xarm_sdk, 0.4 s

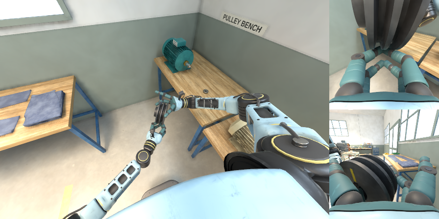R 504 -148 1137, 14 97 21, 99 -14 0, 112, tips 19 -94 114, 19 80 125, -19 16 130, -19 -27 130. L 448 -138 1019, 73 -67 -14, -68 -73 1, 0, tips 18 2 129, 19 -7 130, -19 -5 130, -19 5 130. Base. Head -22 52. Camera 131 -32 1595, 57 -23 -79, -38 -93 0
right.set_servo_cartesian([503.6, -148.1, 1136.7, 1.4, -78.0, -99.5])
right.set_gripper_position(850)
right.move_thumb(19.0, -93.8, 113.6)
right.move_index(18.6, 80.2, 124.6)
right.move_middle(-18.6, 16.1, 129.6)
right.move_ring(-18.6, -26.9, 129.7)
left.set_servo_cartesian([448.3, -138.4, 1018.5, 175.7, -81.9, -38.5])
left.set_gripper_position(0)
left.move_thumb(17.5, 2.4, 129.4)
left.move_index(18.6, -7.1, 130.3)
left.move_middle(-18.6, -4.9, 130.2)
left.move_ring(-18.6, 4.7, 129.9)
base.move(0.0, 0.0, 0.0)
head.move(-22.1, 52.0)

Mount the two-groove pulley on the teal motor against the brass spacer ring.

right.set_servo_cartesian([501.6, -145.4, 1141.5, -2.4, -77.9, -96.1])
right.move_thumb(18.5, -92.5, 114.9)
right.move_index(18.6, 80.1, 124.6)
right.move_middle(-18.6, 14.1, 128.5)
right.move_ring(-18.6, -30.7, 130.9)
left.set_servo_cartesian([445.9, -138.4, 1020.7, 177.1, -82.1, -40.0])
left.set_gripper_position(1)
left.move_thumb(18.8, -16.6, 117.6)
left.move_index(18.6, 23.4, 109.8)
left.move_middle(-18.6, 25.8, 109.0)
left.move_ring(-18.6, -25.1, 109.6)
base.move(30.3, -1.3, -0.1)
